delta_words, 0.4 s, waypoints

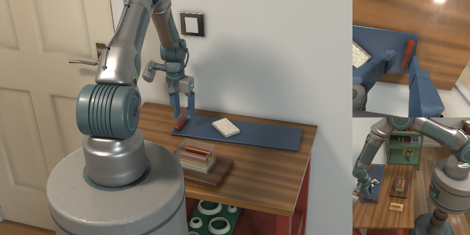R -65 1109 1755, 1 100 0, -89 1 47, 36. Camera 1165, -4 54 84, 100 7 0

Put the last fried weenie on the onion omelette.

R down 19 ccw 1 close 10
